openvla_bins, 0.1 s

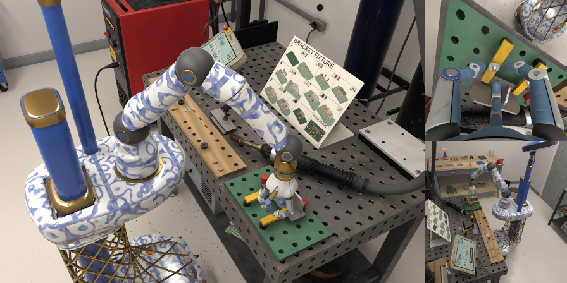R 201 204 1197, -1 74 67, -45 -60 66, 41, tips 0 -30 147, 24 14 147, -24 14 146. Base. Camera 1031, 0 -75 -66

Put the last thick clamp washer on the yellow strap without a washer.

122 118 133 128 127 127 90 128 128 128 128 128 128 128 128 128 128 128 128
